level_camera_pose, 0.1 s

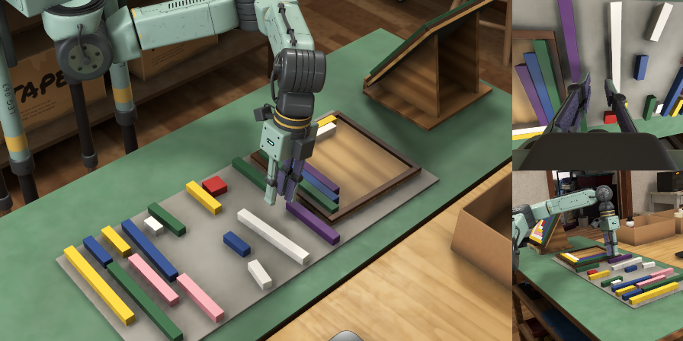R 42 899 973, -13 99 -10, -77 -17 -62, 24. Base. Camera 1769, 0 66 75, 100 0 0
R510725493487599490423483438024 B500500500

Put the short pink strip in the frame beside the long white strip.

R503725482490599492423487437024
